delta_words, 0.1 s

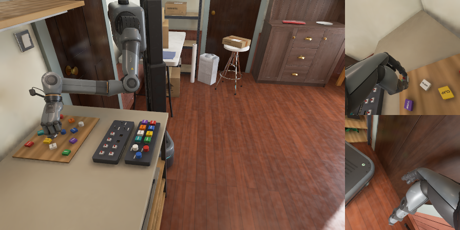R -394 900 1676, 23 97 8, -90 25 -35, 96, tips 17 -13 122, 29 106 123, 6 107 125, -18 107 121. L -499 571 660, -1 100 -2, -17 1 99, 3, tips 16 -33 123, 25 -60 125, 6 -44 66, -13 -41 58. Base. Camera 1468, 0 58 82, 100 -1 0

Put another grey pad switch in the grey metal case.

R right 0 L right 51 up 8 away 7 tipright 1 close 3t503490497i499510497m500500498r500500500 B500500500
